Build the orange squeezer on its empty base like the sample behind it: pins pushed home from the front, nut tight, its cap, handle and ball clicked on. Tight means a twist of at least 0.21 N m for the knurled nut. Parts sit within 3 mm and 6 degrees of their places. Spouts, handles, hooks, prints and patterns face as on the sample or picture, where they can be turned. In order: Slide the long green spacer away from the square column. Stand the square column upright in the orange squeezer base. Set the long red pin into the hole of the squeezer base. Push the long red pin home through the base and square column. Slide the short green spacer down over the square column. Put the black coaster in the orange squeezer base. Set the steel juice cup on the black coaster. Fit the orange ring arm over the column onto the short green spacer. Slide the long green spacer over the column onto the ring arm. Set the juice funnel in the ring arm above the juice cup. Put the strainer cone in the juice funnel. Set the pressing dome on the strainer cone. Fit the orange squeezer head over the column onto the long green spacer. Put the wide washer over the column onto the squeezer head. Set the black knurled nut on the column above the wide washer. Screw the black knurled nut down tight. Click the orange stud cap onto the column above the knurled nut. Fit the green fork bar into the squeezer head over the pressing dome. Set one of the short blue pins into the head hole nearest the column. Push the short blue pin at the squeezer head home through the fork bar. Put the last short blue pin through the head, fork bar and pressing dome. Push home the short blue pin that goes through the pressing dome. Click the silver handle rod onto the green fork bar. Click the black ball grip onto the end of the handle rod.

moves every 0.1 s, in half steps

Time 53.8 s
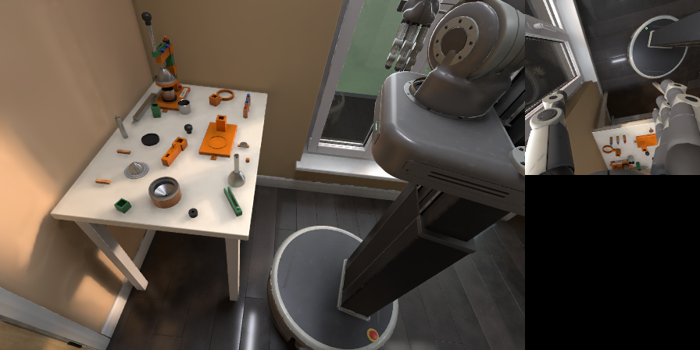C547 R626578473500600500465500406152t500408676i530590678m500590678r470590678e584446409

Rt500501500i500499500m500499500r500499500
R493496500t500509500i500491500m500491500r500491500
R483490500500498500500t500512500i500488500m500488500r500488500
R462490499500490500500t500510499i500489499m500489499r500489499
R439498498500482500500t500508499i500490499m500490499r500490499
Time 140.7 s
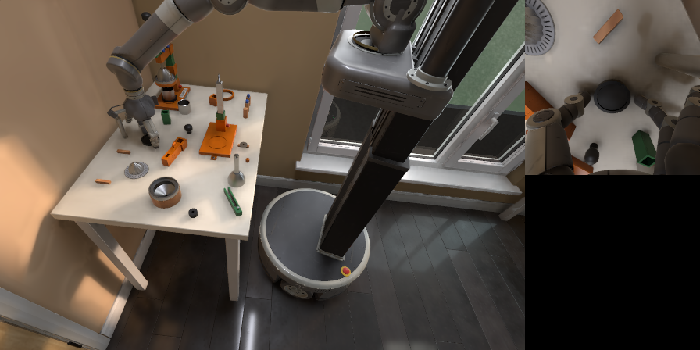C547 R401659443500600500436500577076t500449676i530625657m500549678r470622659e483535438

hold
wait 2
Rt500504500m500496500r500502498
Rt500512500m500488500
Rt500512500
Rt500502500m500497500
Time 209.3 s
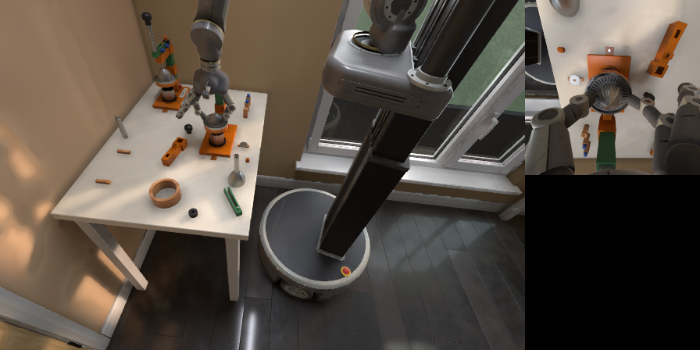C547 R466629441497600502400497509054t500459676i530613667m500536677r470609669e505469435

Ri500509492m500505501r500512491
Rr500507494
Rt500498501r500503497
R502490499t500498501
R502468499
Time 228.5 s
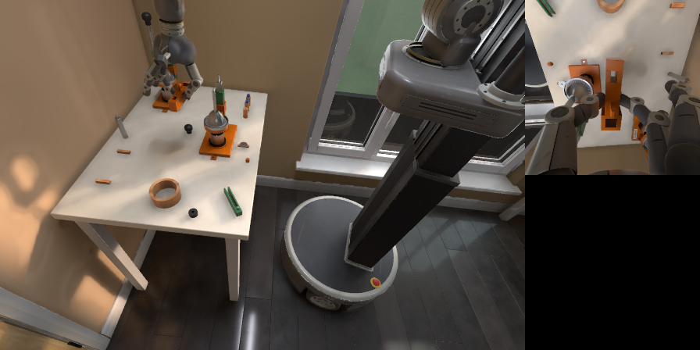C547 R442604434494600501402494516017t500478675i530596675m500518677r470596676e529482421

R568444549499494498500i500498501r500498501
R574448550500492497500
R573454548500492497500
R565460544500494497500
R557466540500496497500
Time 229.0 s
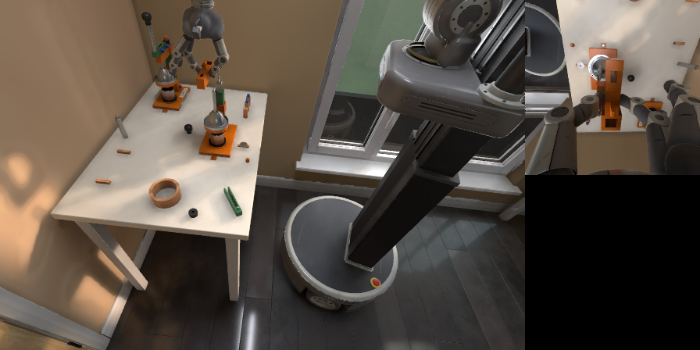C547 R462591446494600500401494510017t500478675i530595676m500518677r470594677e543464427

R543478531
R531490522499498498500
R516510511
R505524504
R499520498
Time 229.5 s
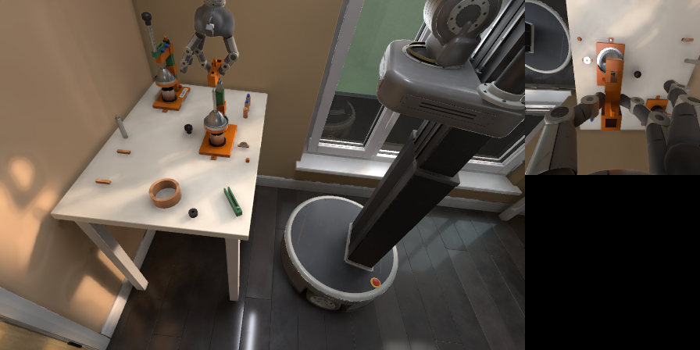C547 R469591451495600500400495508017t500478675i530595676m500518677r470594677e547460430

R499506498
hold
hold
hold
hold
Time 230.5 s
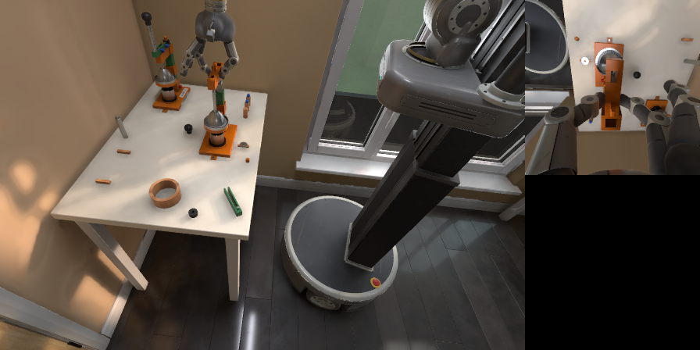C547 R469593451493600501401493508017t500478675i530595676m500518677r470594677e546461430

R500520503
R500526503
R501526502
R501520502
R501516502
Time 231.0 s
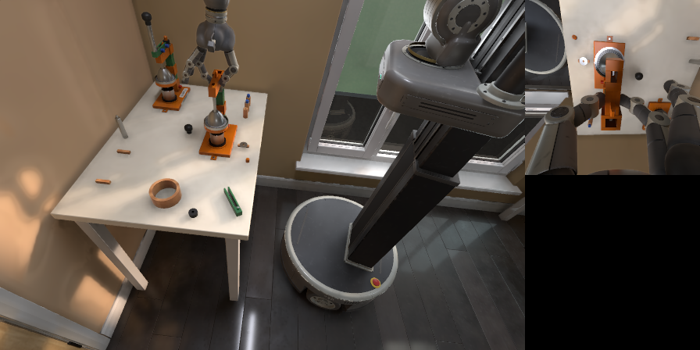C547 R469600451493600501401493508017t500478675i530595676m500518677r470594677e543464431

R500516503
R501522502
R500528500
R500526500
R501520502
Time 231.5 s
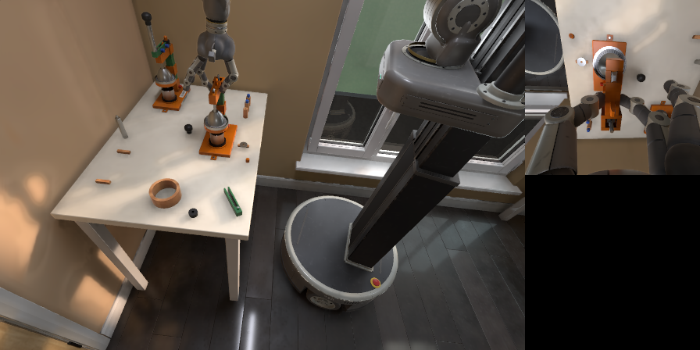C547 R469607451493600501401493508017t500478675i530595676m500518677r470594677e540468432

R501512502
R501508502
hold
hold
hold
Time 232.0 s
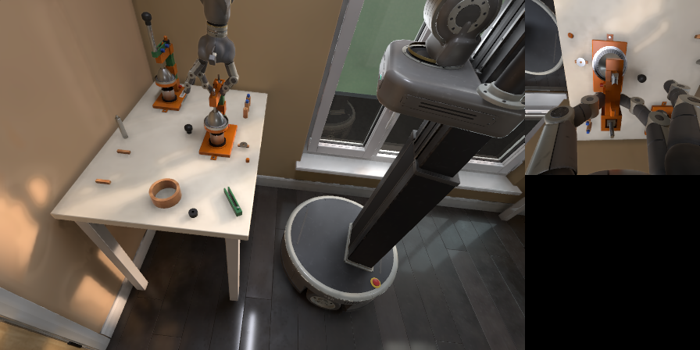C547 R469609451493600501401493508017t500478675i530595676m500518677r470594677e540469432

R500500500t500514495i500502499m500478490r500502499
Rt500499504i500510495m500493500r500510495
Rt500465509i500519489m500530508r500517491
R501500502t500441505i500521487m500553506r500521487
Rt500441498i500516489m500557500r500520486
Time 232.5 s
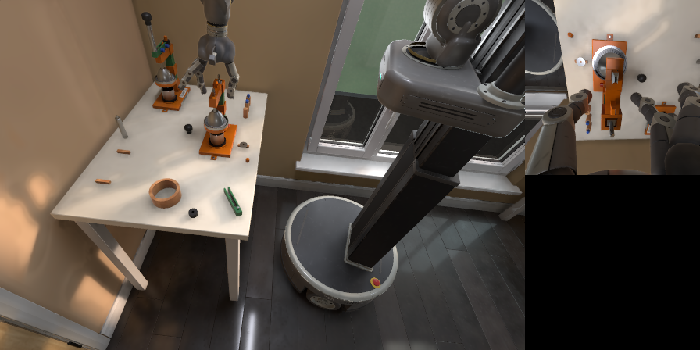C547 R469609452493600501401493508094t500439684i530614665m500556686r470614666e539469432

Rt500457492i500512491m500538495
Ri500508493m500526493r500508493
Rt500490496i500505496r500503497
Rt500495498
R500488500t500506499m500493499
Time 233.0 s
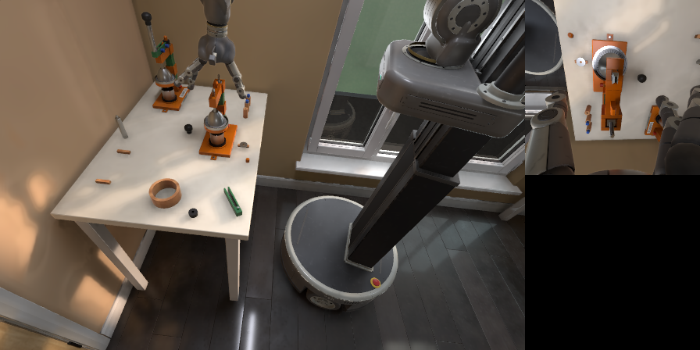C547 R469609452493600501401493508152t500408677i530625657m500589678r470621660e539469432

R500466500t500511499m500489500
R500450500500498500500m500489500
R502446499500492500500t500509499m500490500
R504454499500486500500t500507499m500489499
R512466496499482498500t500507499m500490499
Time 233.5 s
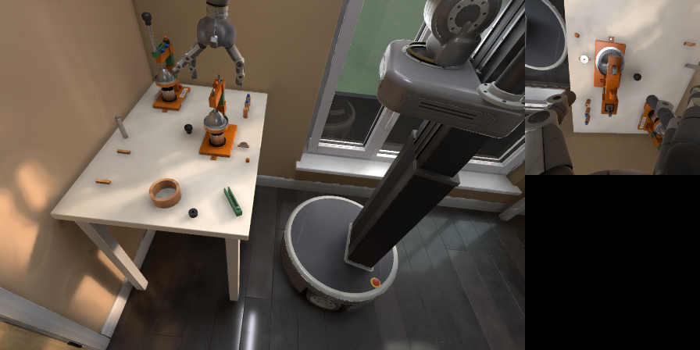C547 R469596451492600500400492501122t500424676i530625657m500570678r470621660e545462432

R524478492499478498500t500507500m500489500
R534486485499472498500t500507500m500488500
R545490479499466498500t500508500m500488500
R553494478497460500500t500509500m500488500
R556502478498456501500t500509500m500488498
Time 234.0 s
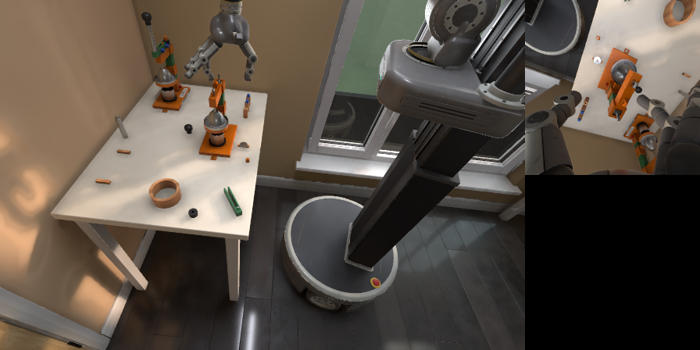C547 R481593446493600497405493469094t500435676i530625657m500552678r470621660e553456434

R550512480500458500500t500509500m500488493
R541524482499462498500t500509500m500488488
R535538484499462498500t500510500m500488485
R529550489497456500500t500510500m500496493
R524564492498452501500t500509498m500497495
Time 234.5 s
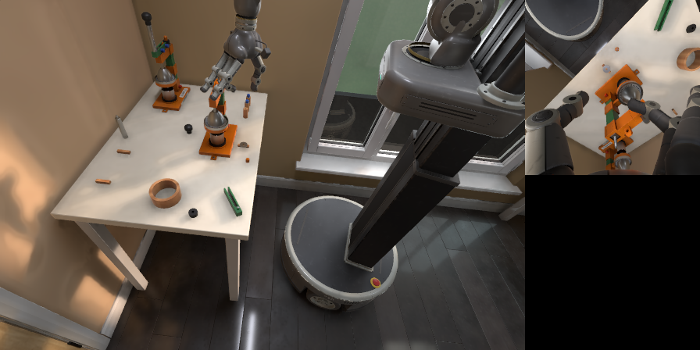C547 R491603442495600494426492433064t500448676i530625657m500535663r470621660e555456439

R517574493500448500500t500512490m500499497
R511578494500444500500t500512486
R506580498500442503500t500511487m500501500
R503582500500442503500t500507497i500498502m500494498r500502498
R501582502501444502500t500497503i500500499m500499500r500504497
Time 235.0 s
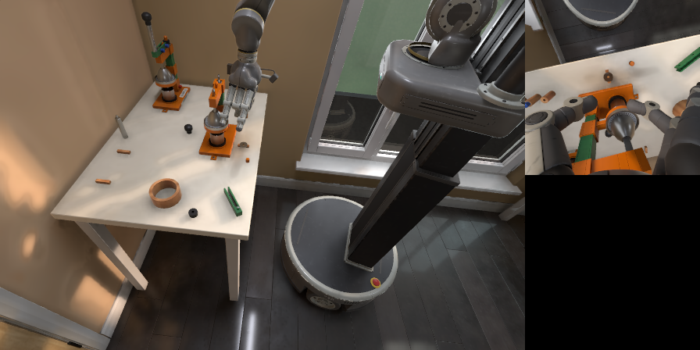C547 R494626441499600492472492404044t500464663i530624658m500532660r470621661e545470449

R499582498501444502500t500499499i500500499
R499584498501446502500t500501494i500501499e459568515
R500588500501450502500t500503498i500498502m500495498r500499501e460572510
R500584500501462502500t500499500i500501500m500501500r500501499e465568506
R500570500501482502500t500500498e471556501
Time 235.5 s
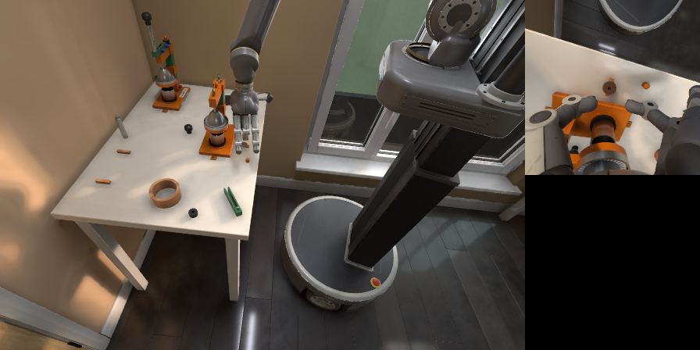C547 R493647441502600492514492401043t500464661i530624658m500530659r470624658e534489454

R501544502i500501499e480534497
R501518502t500501498r500503497e492514496
Re499502498
hold
hold
R500500500
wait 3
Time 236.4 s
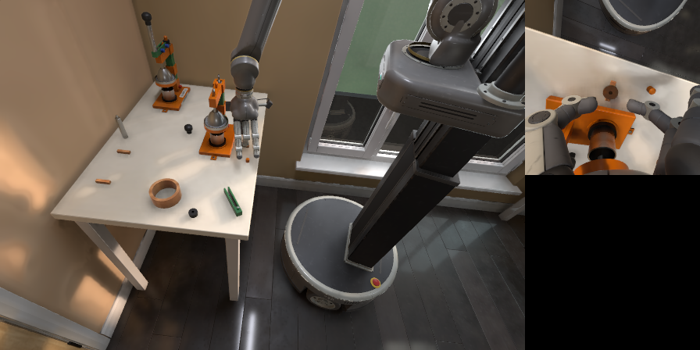C547 R493653441501600493516493402046t500464658i530625657m500533660r470622659e532494454

hold
R500516500500498500500
R500530500
R500534500
R502528499499500498500
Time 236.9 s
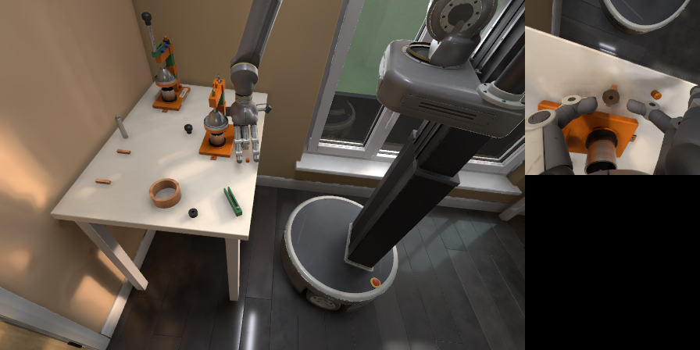C547 R493659441502600493517492402046t500464658i530625657m500533660r470622659e530498454

R502522499
R501516502
hold
R500502500
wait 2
Rt500507500m500492500r500502498
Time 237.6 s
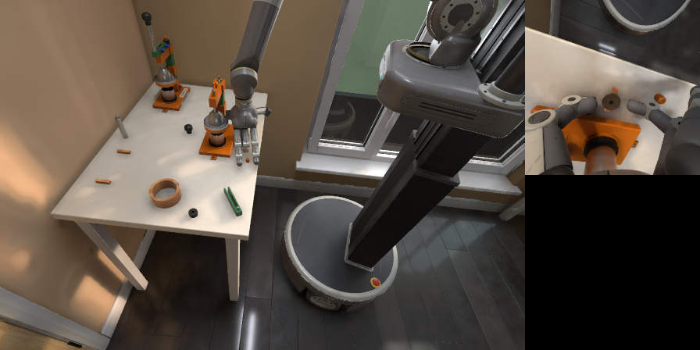C547 R493662441502600492517492402046t500464658i530625657m500533660r470622659e529502454

Rt500511500m500488500
Rt500511500m500488500
Rt500511500m500495500
Rm500495500
Rt500496499i500499501m500498499
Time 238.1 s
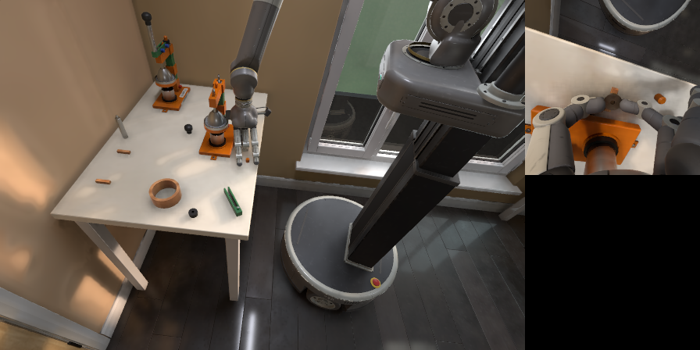C547 R493662441502600492517492402022t500477659i530625657m500522661r470621660e529502454

Rt500497498i500496504m500493497r500501499
Rt500500497i500493506m500490495r500496503
R500496500t500505498i500493506m500489496r500493506
R500488500t500506498i500492506r500493506
R500480500t500507497i500492506r500495504
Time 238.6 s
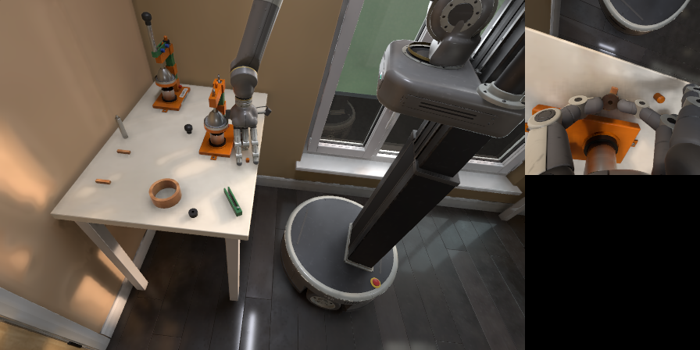C547 R493661441502600492517492402021t500473658i530617664m500518660r470614666e530501454

R500476500i500492506r500495503
R500478500i500492505r500497502
Rt500507497i500492505r500497502
Ri500494504r500495503
Ri500493504r500497502
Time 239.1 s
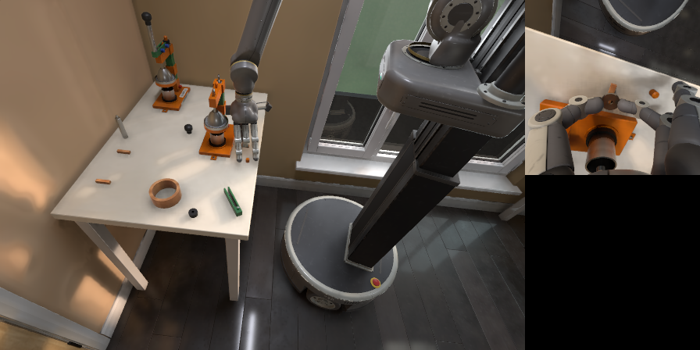C547 R493657441502600492517492402021t500474658i530605672m500518660r470607671e531497454

Ri500496502r500498501
R500486500r500498501
R500462500500502500500i500498501m500490495
R500436500500512500500i500497501r500498501
R503412500500528500500
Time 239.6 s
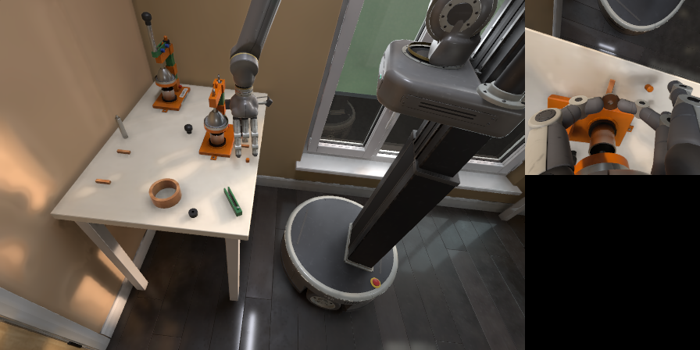C547 R493651441502600492515492401021t500474658i530600674m500518660r470603673e534491454

R500398503500540500500i500498501r500498501
R498394501500546500500i500497501r500498501
R497394502499550498500
R495392504499552498500r500498501
R493392508500552497500e550426463
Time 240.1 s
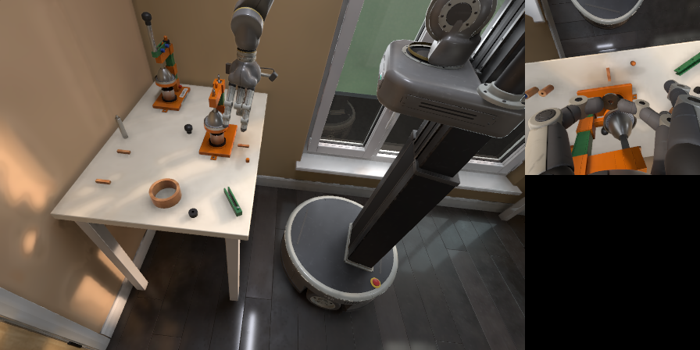C547 R493620441497600493469492405021t500474658i530595676m500518660r470601674e547467449

R492394509500550497500e549434459
R486396508499550498500
R484396515499550498500r500498501
R480402520500548497500
R472414523500544497500
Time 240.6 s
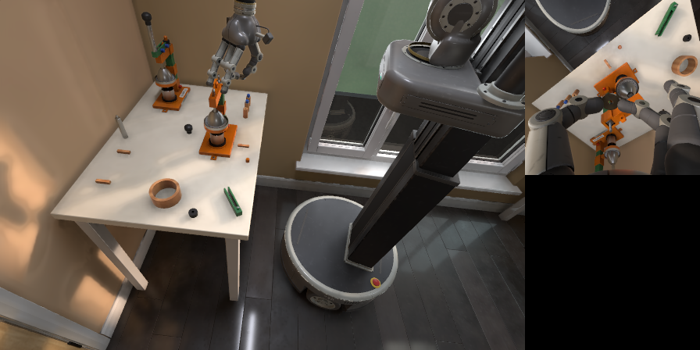C547 R489593444495600494432492427021t500474658i530595676m500518660r470599675e561452438

R463436527499540498500
R456458535500536500500
R449480545500534500500
R440500550500536500500
R443516547502536499500
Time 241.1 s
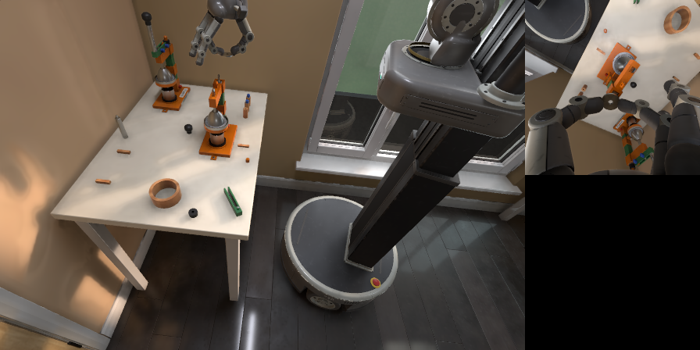C547 R476581456494600496408493461021t500474658i530595676m500518660r470599675e558454438

R454526539502530499500
R471536524500524500500
R485548514501518502500
R495558506501512502500
R500560500501506502500
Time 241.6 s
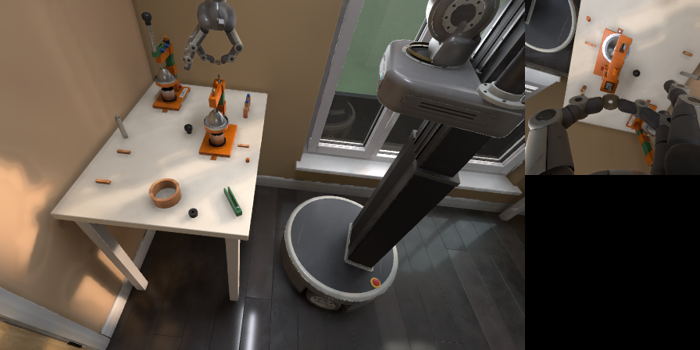C547 R469592462494600498402494482021t500474658i530595676m500518660r470599675e548463440

R502546499
R502520499
hold
R500498500
R500500500
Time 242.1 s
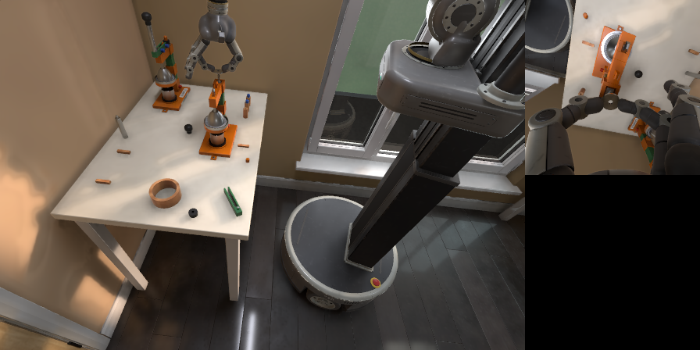C547 R469598462494600498402493483021t500474658i530595676m500518660r470599675e545465441

hold
hold
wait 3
R500504500
R500510500
R500512500
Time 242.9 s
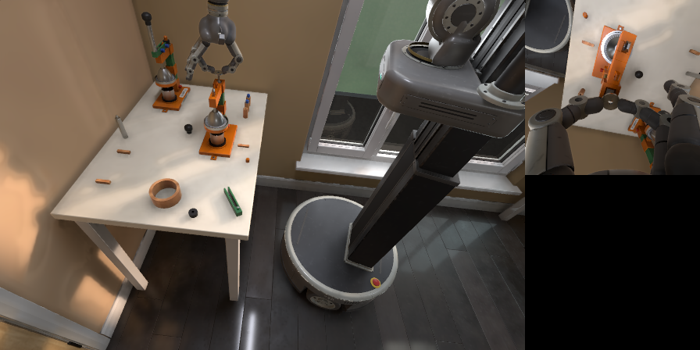C547 R469600462494600498402493483021t500474658i530595676m500518660r470599675e545466441

R500510500
R500514500
R500522500
R500524500
R500522500
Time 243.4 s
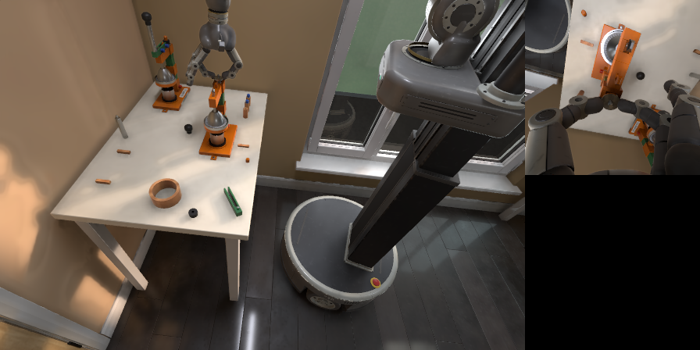C547 R469605462494600498402494482021t500474658i530595676m500518660r470599675e543469442

R500516500
R500510500
R500506500
hold
hold
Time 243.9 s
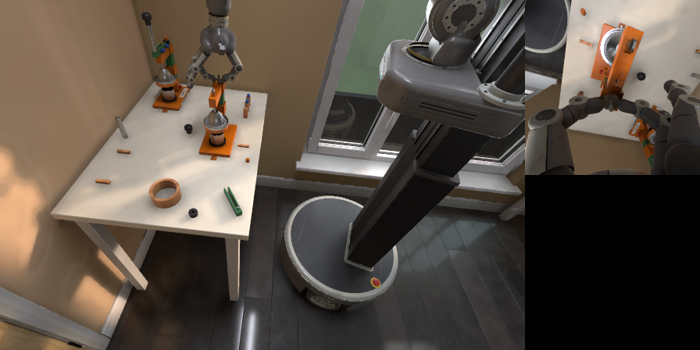C547 R469607462494600498402493482021t500474658i530595676m500518660r470599675e542470442

Rt500504500i500502499m500493498r500501499
Rt500491512i500509495m500509512r500508495
Rt500465521i500519489m500540521r500515491
Rt500444519i500521488m500559517r500522485
Rt500438511i500516489m500555506r500516489
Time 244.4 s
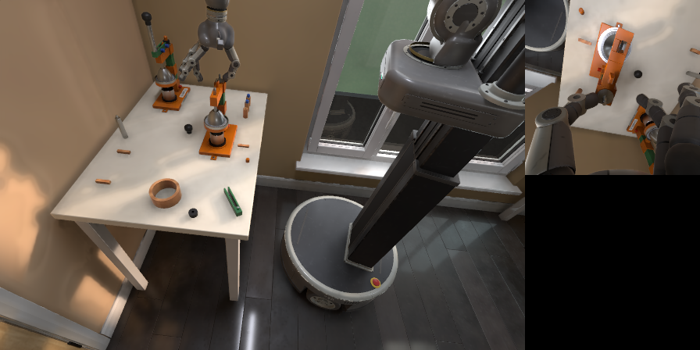C547 R467602462493600499402493482083t500458676i530616664m500565682r470617664e543468441

R512532499498502497500i500512490r500512491
Ri500505495m500516497
R501496502i500509492m500509498
Rt500495498
R499488498500500500500t500505499i500506495m500492499
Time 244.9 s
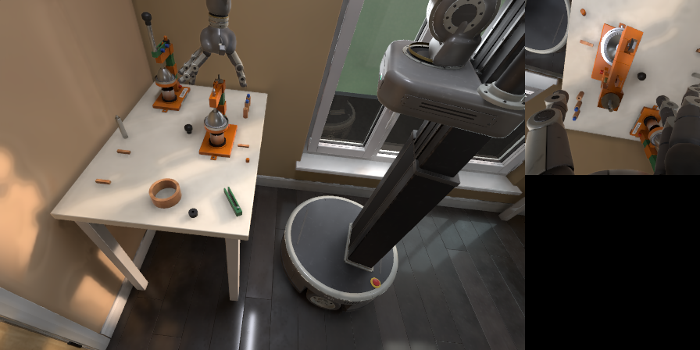C547 R469607462494600498402494483152t500410676i530623659m500590678r470624658e542470442

R498468501t500510499m500488500
R501446502t500511499m500490499
R503434500t500510499m500490499
R500438493500498500500t500507500m500489500
R496452481t500506500m500488500
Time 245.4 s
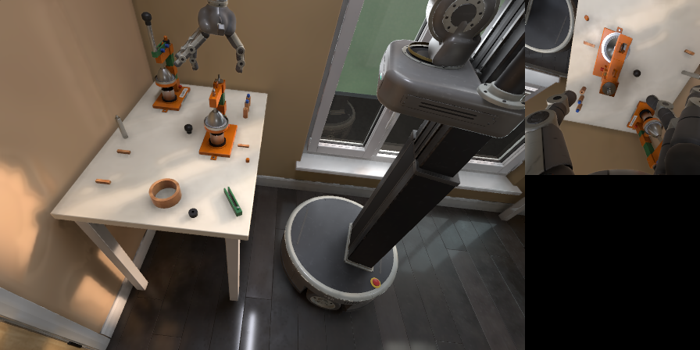C547 R469592461493600499402493482122t500425676i530625657m500570678r470624658e547463440

R496468461500498497500t500506500m500488500
R494486442500496497500t500507500m500488500
R490502423500494497500t500508500m500488500
R491516407500494497500t500508500m500488500
R491526400500494500500t500509500m500488500
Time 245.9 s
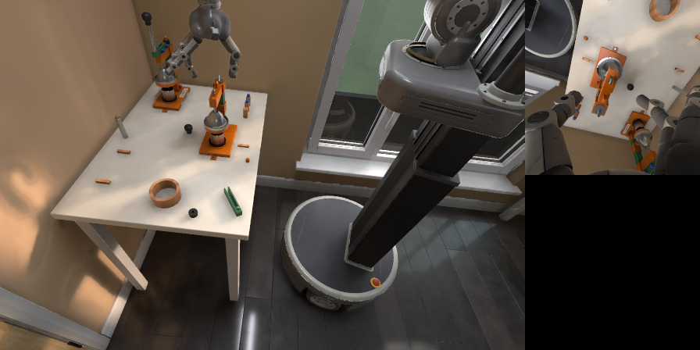C547 R467590444496600499402495479096t500434676i530625657m500553678r470624658e547461431

R489530398500494500500t500509500m500488500
R489532398500494497500t500509500m500488500
R489534398500494497500t500510500m500488500
R489534398500494500500t500510500m500490500
R489532398500494500500t500509500m500495500
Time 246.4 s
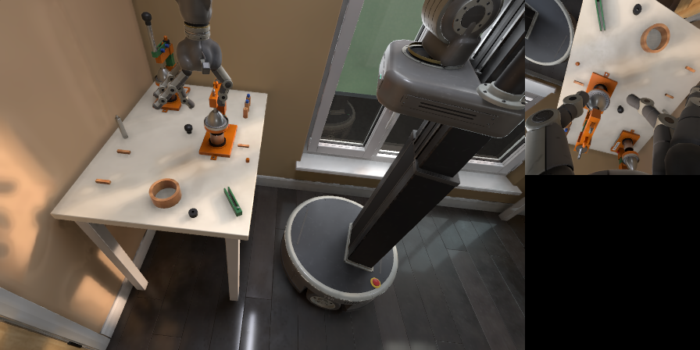C547 R463600413497600499404497472063t500448676i530625657m500534678r470624658e540465419

R491534400500494500500t500511500m500496500
R491534400500492500500t500512500m500498500
R489534398500492500500t500512500
R489534398500494500500t500502499m500497499
R491536400500494500500t500506498i500497502m500488497r500499501
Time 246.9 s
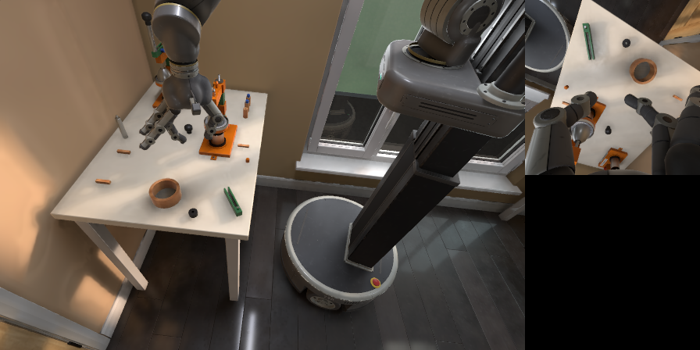C547 R460610384498600499406498467047t500460676i530625657m500530678r470623658e534474404

R490540403500494500500t500502500i500499500m500499500r500501499
R491546407500494500500t500509499i500498502m500492498r500499500
R490554413500492500500t500504501i500502498m500506502r500502498
R494564428500494500500m500506501r500504496
R495572449500494500500r500503497
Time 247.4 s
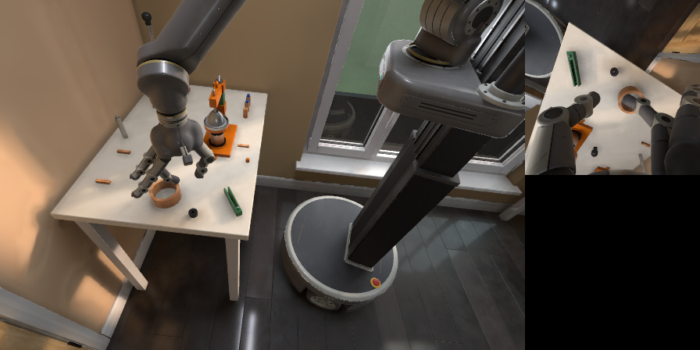C547 R458623363500600500408500461039t500466676i530622660m500529678r470621660e528489390

R496582471r500505496
R499592488498496501500i500503497r500503497
R500590500i500503497r500505496
R501574502i500503497
R500548503498500501500i500506494r500503497
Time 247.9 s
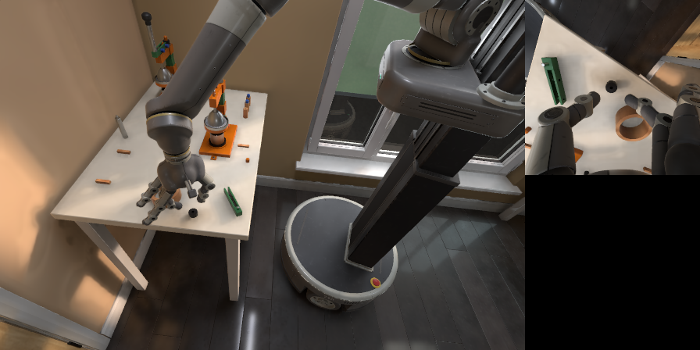C547 R457646358500600500409500459042t500466676i530618663m500532678r470624658e522508386

R501520502
hold
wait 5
R500500500
hold
hold
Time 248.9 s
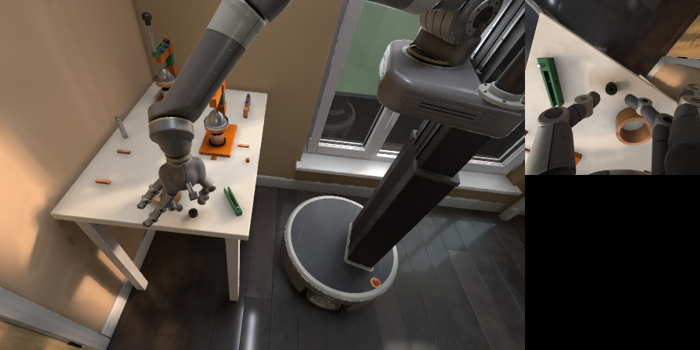C547 R458649359500600500409500459042t500466676i530619662m500532678r470625657e522509386

R500518500
R501536502
R503542500502500499500
R500532500
R503524500
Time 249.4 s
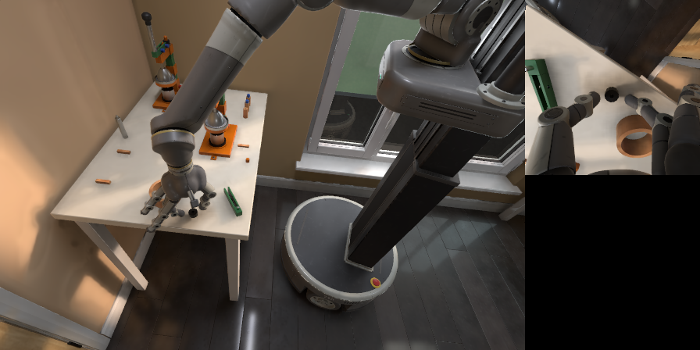C547 R458657359501600500409501459042t500466676i530619662m500532678r470625657e521516385

R501518502
hold
R500502500
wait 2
Rt500509499m500492500
Rt500512499m500489500
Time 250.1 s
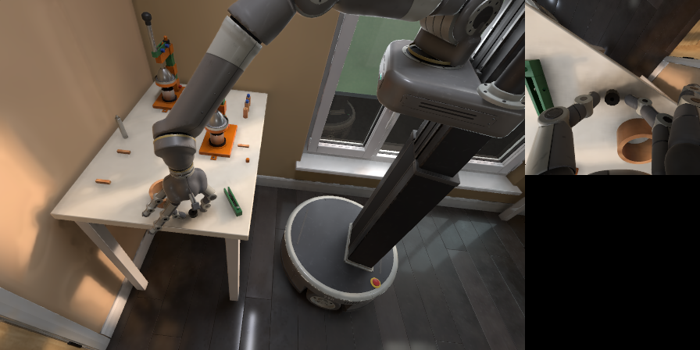C547 R458659359500600500409501459040t500467676i530619662m500530678r470625657e521518385

Rt500511500m500489500
Rt500507498i500504496m500490497r500497503
Rt500513495i500501499m500480492r500493506
Rt500518493i500497502m500473488r500493506
R500490500i500495504r500492506
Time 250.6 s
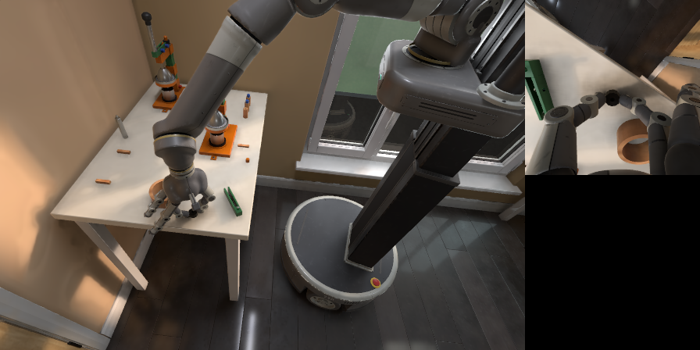C547 R458659359500600500409500459021t500477675i530616665m500521677r470619662e520518385

R500470500t500518493i500495504m500474489r500492506
R498442501i500497502r500492506
R498416501r500492505
R501400504i500498501r500492505
R503394508i500497502r500492505
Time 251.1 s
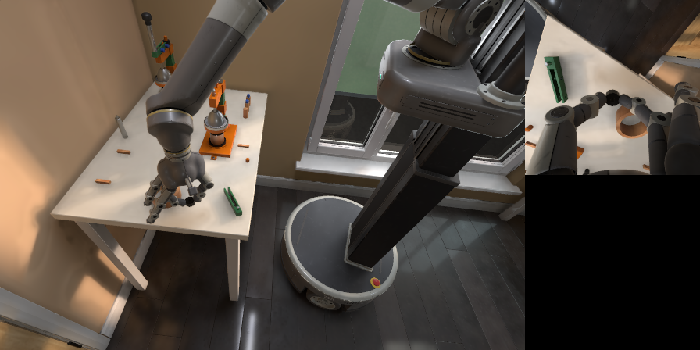C547 R458642359500600500409500459020t500477675i530609670m500521677r470607670e523503386

R502392516i500496502r500492505
R502394526
R504398542i500497502
R505404554i500495502
R507416567
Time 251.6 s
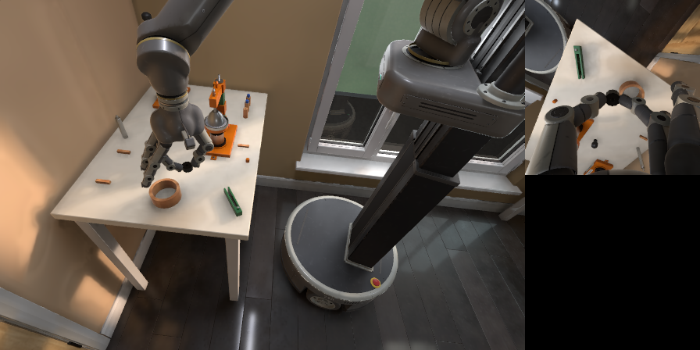C547 R459613368499600500409499459020t500477675i530603673m500521677r470600675e531481394

R509430583
R510446594i500496502
R511460602i500495502
R510470604
R509472606503500498500
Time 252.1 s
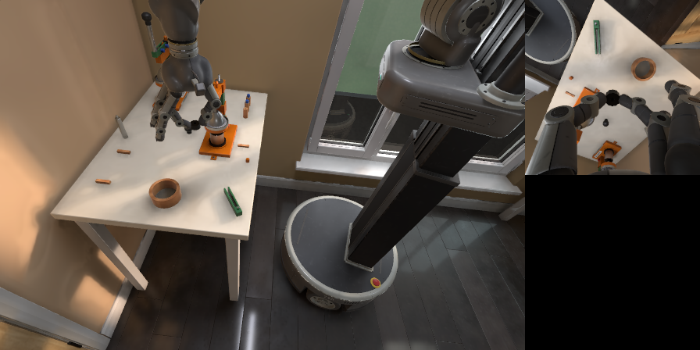C547 R462599394500600500409500458020t500477675i530595676m500521677r470599675e538468409

R510474604
R511476606
R511474606
R513474608
R511474606
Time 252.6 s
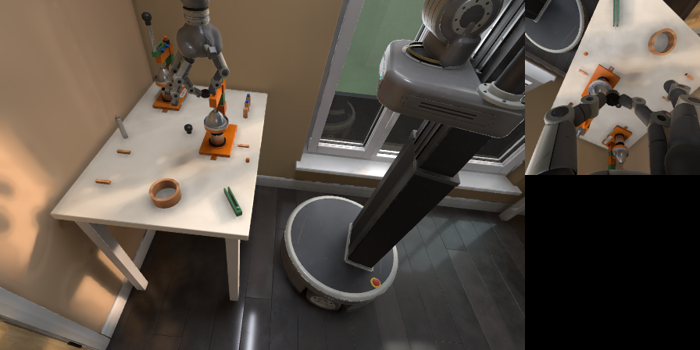C547 R465592423500600501409501458020t500477675i530594676m500521677r470599675e543462422

R510476604
R511476606
R510478607
R510482597
R509490580
